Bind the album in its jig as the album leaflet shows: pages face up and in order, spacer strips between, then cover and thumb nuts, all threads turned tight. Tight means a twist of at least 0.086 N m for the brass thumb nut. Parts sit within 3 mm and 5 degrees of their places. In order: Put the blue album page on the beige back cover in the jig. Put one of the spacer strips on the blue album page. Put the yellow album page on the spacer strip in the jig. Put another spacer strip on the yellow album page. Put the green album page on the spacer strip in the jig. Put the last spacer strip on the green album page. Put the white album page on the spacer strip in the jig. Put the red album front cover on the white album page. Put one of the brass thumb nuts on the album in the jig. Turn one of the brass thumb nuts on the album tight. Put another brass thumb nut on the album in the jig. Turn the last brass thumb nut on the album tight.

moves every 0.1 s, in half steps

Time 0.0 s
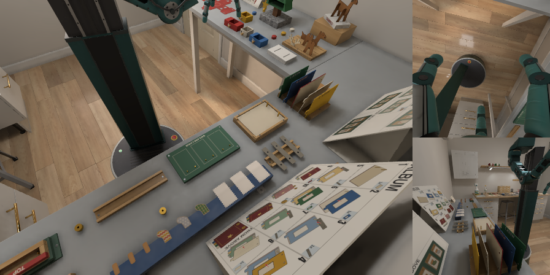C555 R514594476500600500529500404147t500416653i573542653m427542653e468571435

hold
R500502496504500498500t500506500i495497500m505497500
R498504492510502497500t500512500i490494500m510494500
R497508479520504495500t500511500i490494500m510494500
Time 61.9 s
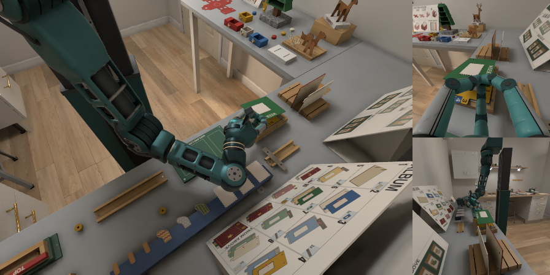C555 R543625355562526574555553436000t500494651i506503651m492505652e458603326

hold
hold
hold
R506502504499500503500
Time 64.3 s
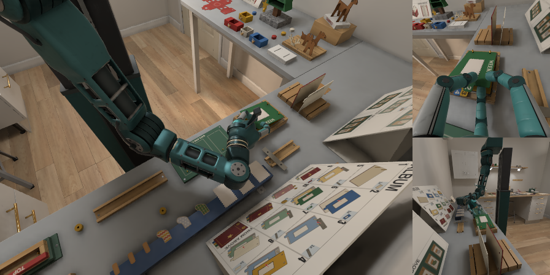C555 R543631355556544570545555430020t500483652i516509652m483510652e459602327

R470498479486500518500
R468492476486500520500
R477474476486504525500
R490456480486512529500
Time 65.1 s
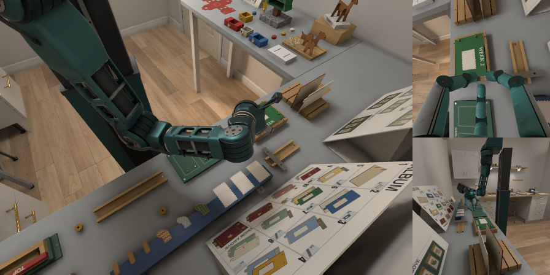C555 R542623349542580543498548412020t500482652i516509653m484509653e457603329

R532496511484546535500
R529498510487542529500
R521498507491532518500
R513500503494522510500
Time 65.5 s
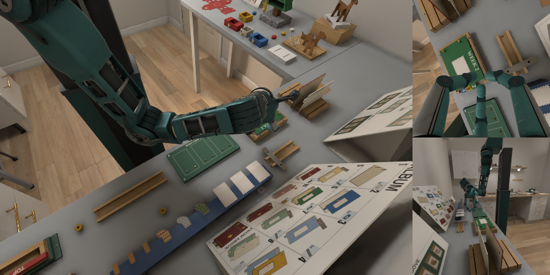C555 R547623350535590525467537414020t500482652i516509653m484509653e461602331

hold
R501500502501504502500
hold
R500500500500500500500
Rt500499501
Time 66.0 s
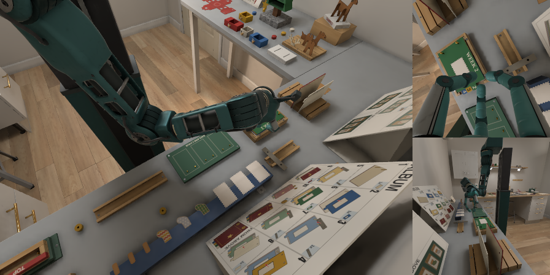C555 R548623350535591524463537415020t500482652i516509653m484509653e461602332

Rt500490504i508505503m492505503
Rt500469507i526515506m473515506
Rt500448503i544526503m455526503
Rt500448497i547527497m453527497
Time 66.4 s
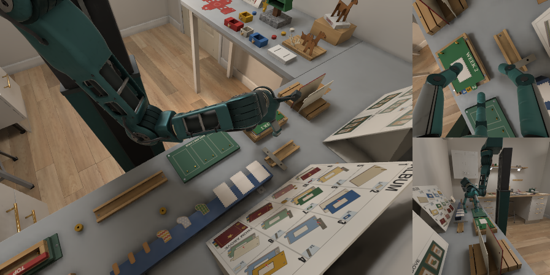C555 R548623350535591524463537414098t500441659i549528659m451528659e461602332

Rt500464493i533519494m467519494
Rt500482494
Rm494504497
Rt500498499
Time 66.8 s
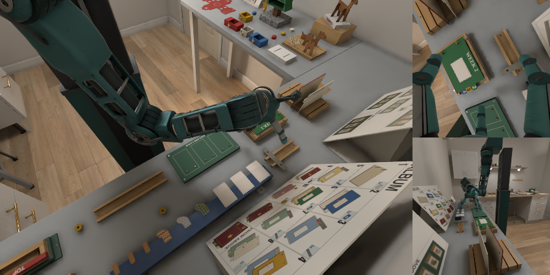C555 R548623350535591524463537414147t500414652i572542653m428542653e461602332

Rt500501500
Rt500507501i498499500m502499500
R500502500t500514501i493496500m507496500
R501502497499502503500t500512500i491495500m510494500
R502502495t500509499i491495499m509495499
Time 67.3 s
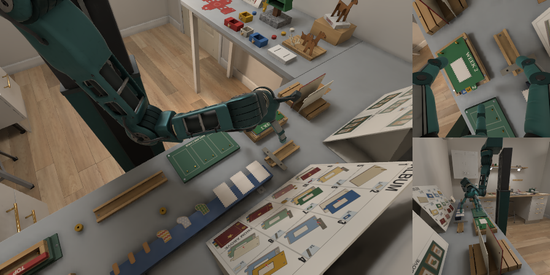C555 R548623350534591524463536415133t500427653i566538653m434538653e461602332

R504502494498504505500t500505499i491495499m509495499
R506504490496506506500t500505500i491495500m510494500
R507504488497508508500t500505500i490494500m511494500
R508504485497508508500t500506500i490494500m511494500
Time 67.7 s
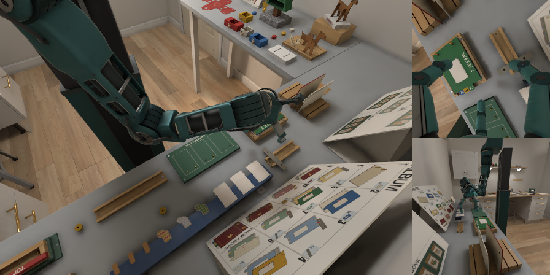C555 R549624348531593521458533416110t500434652i555532653m446531652e463601332

R507506483496510511500t500507500i490494500m510494500
R509508482495512512500t500508500i490494500m511494500
R512508479494512514500t500508500i490494499m511494497
R514510478494514514500t500508500i490494495m510494493
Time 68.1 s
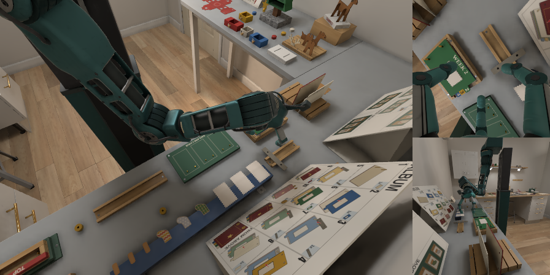C555 R550626344524596516449526418085t500443652i542524652m460523652e467600331

R514510475494516514500t500508500i490494490m510494488
R513512476494518514500t500510500i489494485m511494487
R512512474492518515500t500512494i490494489m510494491
R512516474492518515500t500512490i492495494m503498496
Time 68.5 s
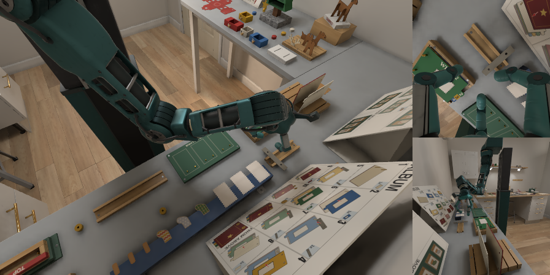C555 R553628339515598509437516424055t500456651i528516638m473515638e472598330

R513518476494518514500t500511487i497498499m502499499
R511522477495516513500t500512490i497498500m502499500
R510522479495516512500t500510494i498499500
R508524480495514509500t500504501i493496496m507496497
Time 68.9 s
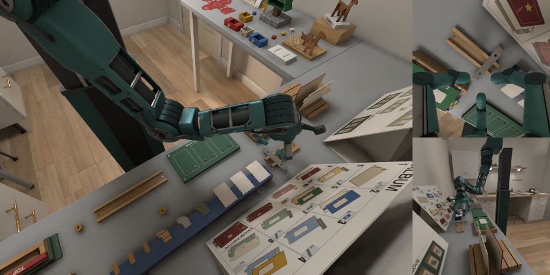C555 R555633334506600504427507432039t500471637i523514637m476514637e476595330

R507524483495512507500t500494503i499500500m501499500
R505522487496510506500t500498498
R504518489497508504500t500503497
R503516492499508503500
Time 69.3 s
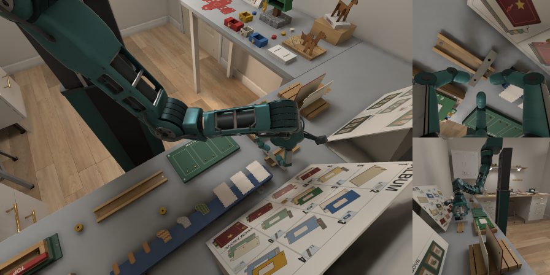C555 R556637331501600501422502438037t500470637i522513637m478513636e478594330

R501514493499506503500
R500510496
R501506497498502501500
hold
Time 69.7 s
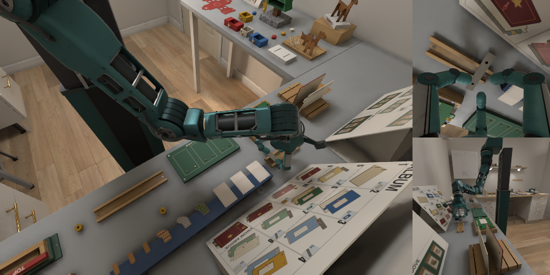C555 R556640329500600500420500440036t500473637i522513637m477513637e478594329

hold
hold
R499508498
R499518498
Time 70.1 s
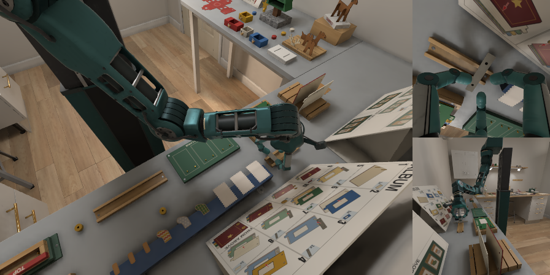C555 R556641329500600500420500441036t500473637i522513637m477513637e478594330

R499526498
R499526498
R499524498
R500520500
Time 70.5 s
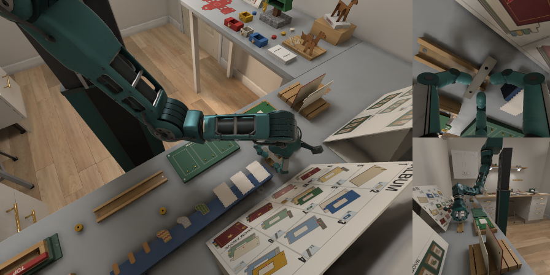C555 R556646329500600500420500441036t500473637i522513637m477513637e478594330

R500512500
hold
hold
Rt500506500i496498500m504498500
hold
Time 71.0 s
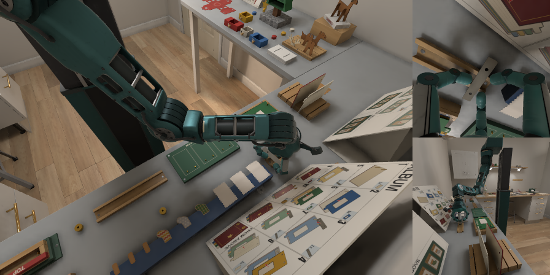C555 R556646329500600500420500441034t500475637i522513636m478513636e477595330

Ri496498500m504498500
Rt500503500i496498501m504498501
Rt500503500i496498501m504498501
Rt500503500i496498501m504498501
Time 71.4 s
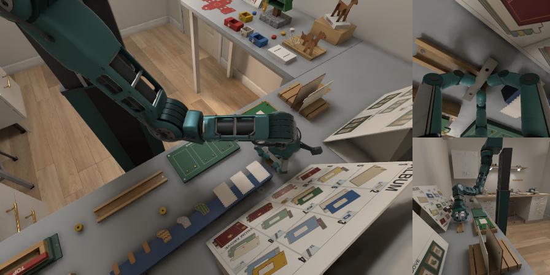C555 R556646329500600500420500441024t500480637i517510637m482510637e477595329

Rt500499500i501500500m505497500
Rm505497499
Rt500502499i498499499m502499499
Rt500504498i496497498m501499498
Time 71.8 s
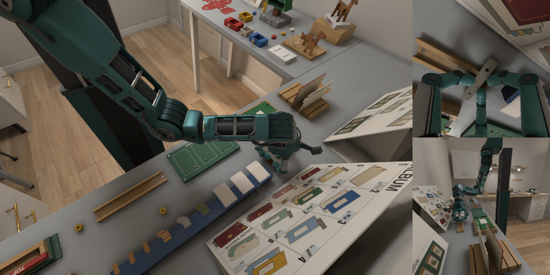C555 R556646329500600500420500441022t500479637i517510636m486508637e477595330

R500498500
R498488501
R500468504i497498499
R503444510
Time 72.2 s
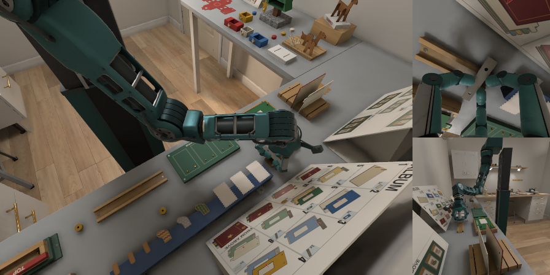C555 R556644329500600500420500441020t500479637i515509636m485508636e477595330

R506438535500502500500
R509454573
R514474605500502500500
R517488621500502500500
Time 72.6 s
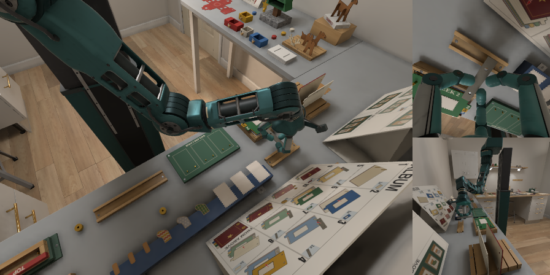C555 R558634343500600500419500441020t500479637i515509636m485508636e480593335

R516498624i499498499m500499500
R516500624500502500500i499498499m500499500
R515498615i499498499m500499500
R513500603502502499500i499498499m500499500
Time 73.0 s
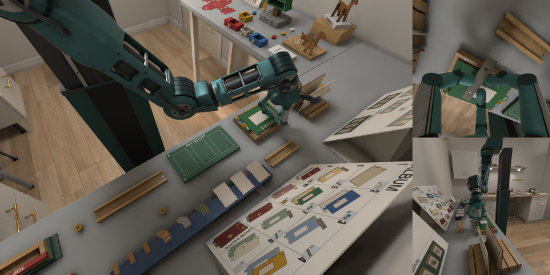C555 R561634365500600500418499442020t500479637i515509636m485508636e484590346

R509504578i499498499m500499500
R506510548t500504497i499498499m500499500
R502512521i499498499m500499500
Ri499498499m500499500
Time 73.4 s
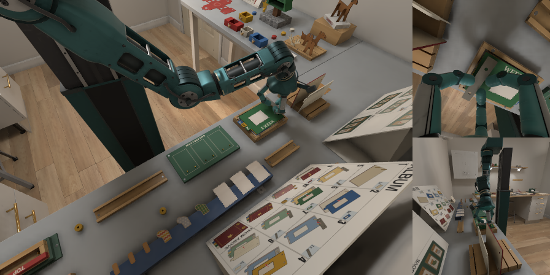C555 R563635380500600500418500443020t500479637i515509636m485508636e486588352

R500502500i499498499m500499500
Ri500498499m500499500
Ri499498499m500499500
R502504499i499498499m500499499
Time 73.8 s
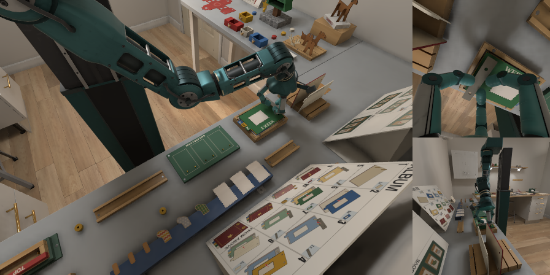C555 R563636380500600500418500443020t500479637i515509636m485509636e486588352

R501508497t500504498m502499498
R501512497
R499514498
R500514500499500498500
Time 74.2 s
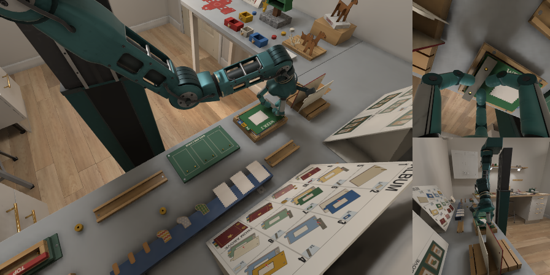C555 R563638379500600500418500443020t500479637i515509636m485509636e486588351

R500516500
R500514500
hold
hold
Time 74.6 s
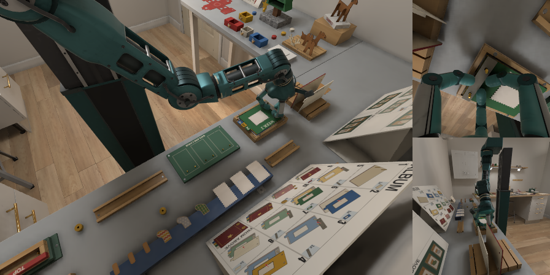C555 R564640379501600500418501443020t500479637i515509636m485509636e485588351

hold
Rt500503498m501499499
Rt500498499i504502500m496502500
Rt500493500i508505500m491505500
Rt500492501i510506500m490506501
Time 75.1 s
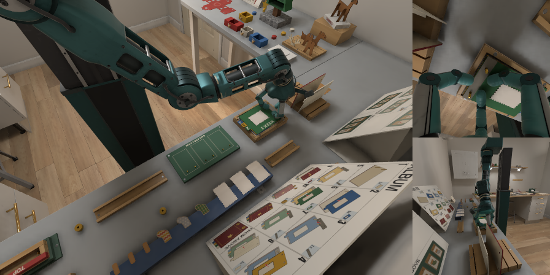C555 R564640379501600500418501443031t500474637i520511636m480512636e485588351

Rt500494500
hold
hold
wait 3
R500494500
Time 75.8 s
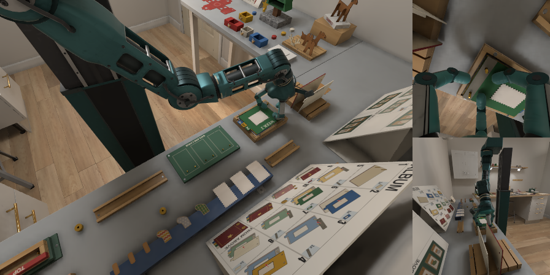C555 R564640379501600500418501443042t500470637i525515636m475515636e485588351

R500482500
R497464499
R494446496
R480444486
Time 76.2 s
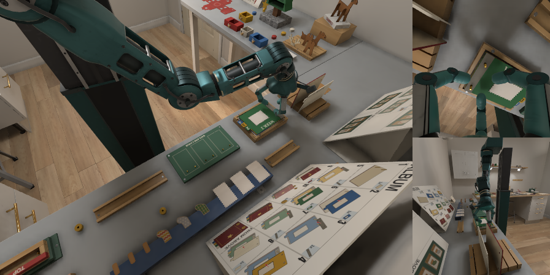C555 R563634379501600500418501443042t500470637i525515636m475515636e485588351

R456454470
R447472464
R459484471499500503500
R476492483
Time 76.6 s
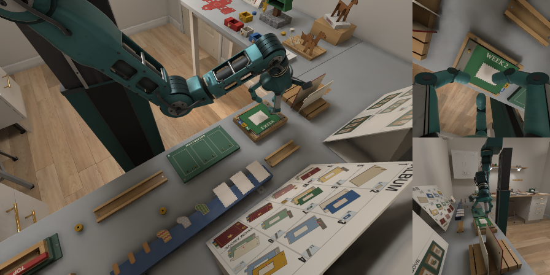C555 R555627374501600500418501443042t500470637i525515636m475515636e480593348

hold
hold
hold
hold
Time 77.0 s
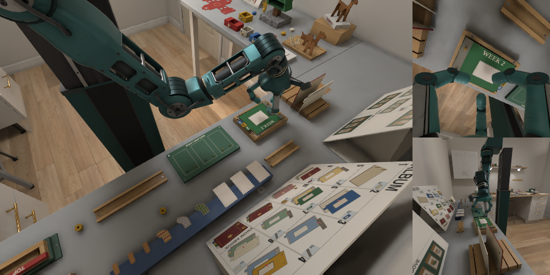C555 R553626372500600500418500443042t500470637i525515636m475515636e479593348

Rt500498502i502501503m498501502
Rt500487510i512507511m488507510
Rt500473516i529517517m471517517
Rt500454513i538522513m462522514
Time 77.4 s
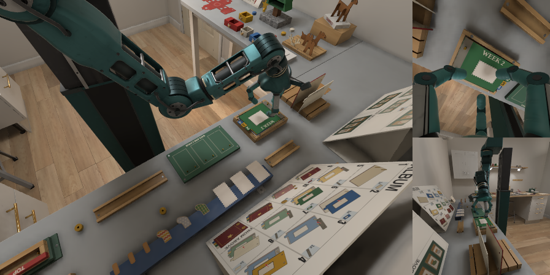C555 R553626372500600500418500443071t500457647i538522648m462522648e479593348

Rt500464506i534519505m466520505
Rt500475499i521512499m479512499
Rt500489498
Rt500495499
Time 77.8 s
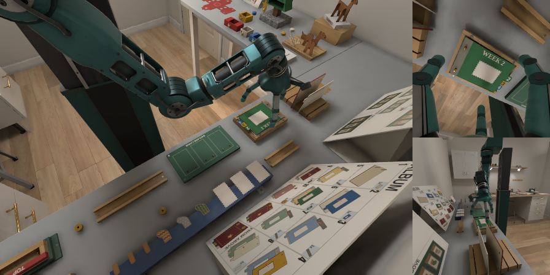C555 R553626372500600500418500443147t500419653i571541653m429541653e479593348

hold
hold
R502500499499494498500t500511500i495497500m505497500
R504498498497488495500t500513500i490494500m510494500
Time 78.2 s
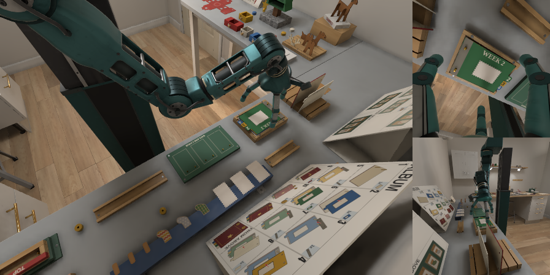C555 R553626372500600499419500442147t500419653i572541653m428541653e479593348

R506496499493478490500t500511500i490494500m510494500
R511494499491468487500t500507500i491495500m509495500
R513492500487458482500t500505500i491495500m509495500
R518490500485452478500t500504500i490494500m509495500
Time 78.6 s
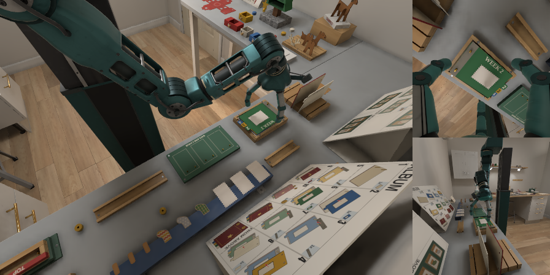C555 R556625372511599494433503426119t500432653i559534653m441534653e479593348

R520492504484448477500t500505500i491495500m509495500
R521492503485448474500t500507500i490494500m509495500
R520494504485448474500t500508500i490494500m509495500
R521494501485450474500t500508500i490494500m510494500
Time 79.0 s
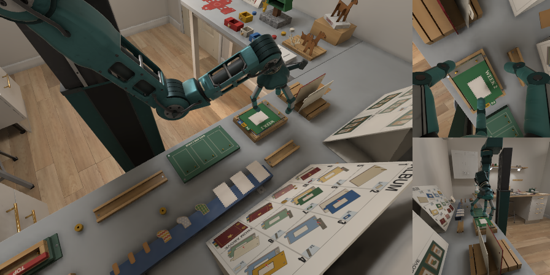C555 R560623372529595490461502408099t500438653i548528653m451528653e477594347

R520496499483450475500t500508500i490494500m510494500
R520496499484450472500t500508500i490494500m510494500
R521496501484450472500t500508500i489494500m511494500
R521496501483452470500t500509500i489494500m511494500
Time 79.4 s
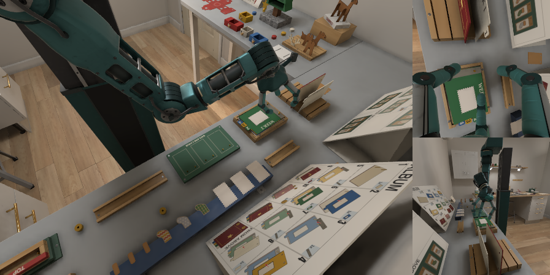C555 R565622373552585494500493400071t500450653i535520653m464521653e475596346

R521500501483452470500t500512500i489494500m511494500
R520502499485452470500t500512500i489494500m511493500
R522500500484452468500t500513500i489493500m511493500
R524496499483454466500t500513499i490494499m511493499
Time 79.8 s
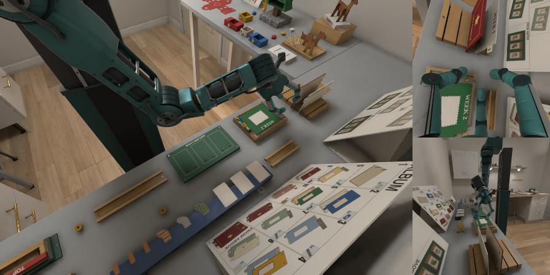C555 R570622373570572506531478407041t500464653i522513653m477513653e474597343

R525494501485454465500t500513499i494497499m506497499
R523496502485454465500t500513500i496498500m505497500
R521500501485456465500t500503499i496498498m504498498
R518504500483458466500t500511495i483490491m518490491
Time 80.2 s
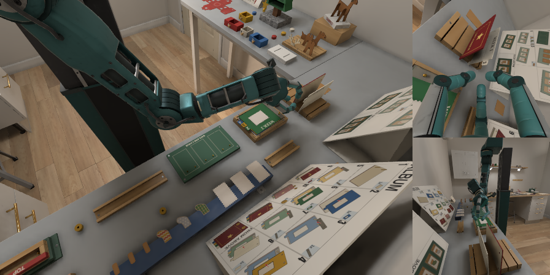C555 R575620374580556521549461422022t500479653i516509653m484509653e474597341

R515508499481458467500t500504500i499500500m501500500
R515510499481460465500t500507498i494497497m506496497
R517510498481462465500t500513494i485492490m515492490
R518506500481462465500t500497501i504502502m496502502
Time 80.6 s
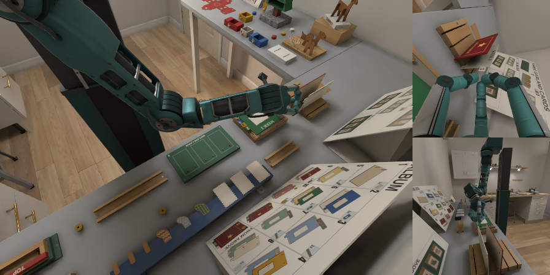C555 R579622374583538541556436447000t500489648i506504648m494503648e475596338

R516504501484466468500t500495504i508505505m491505505
R512504501487472473500m492505504
R509504500490482480500
R506502499492488488500
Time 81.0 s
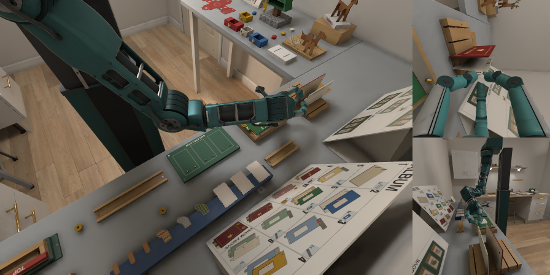C555 R582623374580527554550421465015t500483652i514508653m486508652e478594337

hold
R500498500499498498500
hold
hold
R508502507
